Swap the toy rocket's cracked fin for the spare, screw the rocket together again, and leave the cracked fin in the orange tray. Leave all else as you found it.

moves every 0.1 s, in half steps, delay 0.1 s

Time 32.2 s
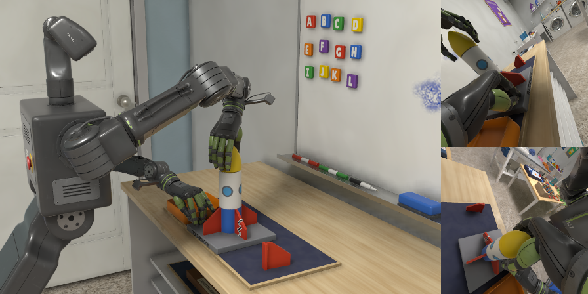C515 R506601601500600500456500410075t515502624i521592625m504591625r487592622l472593608e491541557 L478650606538586464438552559000t514453622i522448626m504450626r488453622l472410609e386617683

R502498492500612500500
R500498494500612500500
R498498493500610500500e533500418
R497498495500606500500
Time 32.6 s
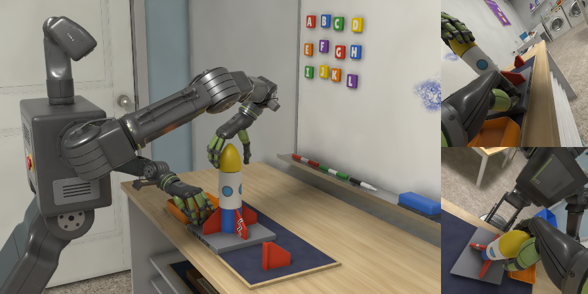C515 R506601600500600500404500472075t515502624i521592625m504591625r487592622l472593608e496543548 L478650606538586464438552559000t514453622i522448626m504450626r488453622l472410609e386617683

R495498496500602500500
R492498498500576500500
R494496498502536501500
R498498499
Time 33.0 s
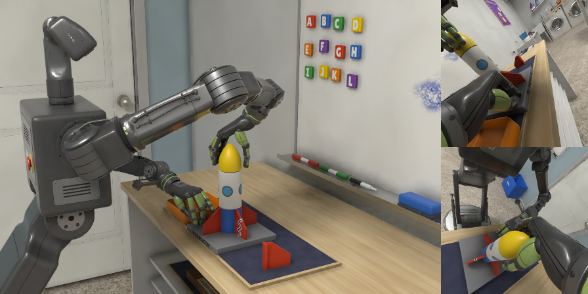C515 R505601600500600499406500535075t515502624i521592625m504591625r487592622l472593608e500540530 L478650606538586465438552559000t514453622i522448626m504450626r488453622l472410609e386617684

hold
hold
hold
Rt500506500i500495500m500495500r500495500l500493501
Rl500492501
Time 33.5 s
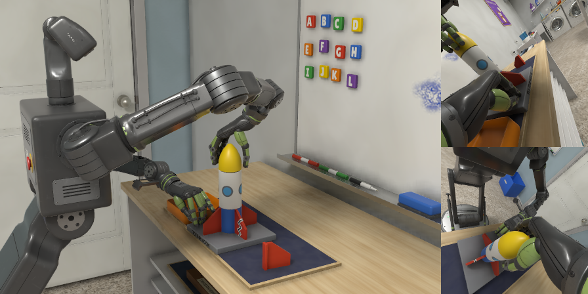C515 R505601600500600500407500536074t515502624i521592625m504591625r487592622l472593608e500540529 L478650606537586465438552559000t514453622i522448626m504450626r488453622l472410609e386617683

R501498498500498500500i500495500m500495500l500492501
R501498498500494500500t500505500i500495500m500495500r500495500l500494500
R501500498500470500500t500505500i500495500m500495500r500495500l500494500
R503500497501442498500i499500500m500499500r500495500l500495500
